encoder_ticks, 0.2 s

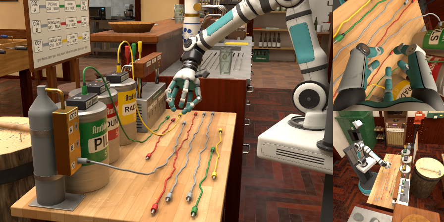R joints -6 10 116 42 66 -35, 473 200 177, -13 60 -79, 95 31 7, 49, tips 0 -33 147, 31 -10 147, 19 26 147, -19 26 147, -31 -10 147. Torso joints 513. Base. Camera -281 1355 547, 56 -79 -27, -82 -58 0
1976,2158,3368,2523,2799,1654,49,0,-33,147,31,-10,147,19,26,147,-19,26,147,-31,-10,147,513,0,0,2048

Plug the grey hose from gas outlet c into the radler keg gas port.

2000,2178,3333,2456,2827,1571,49,0,-33,147,31,-10,147,19,26,147,-19,26,147,-31,-10,147,513,0,0,2048
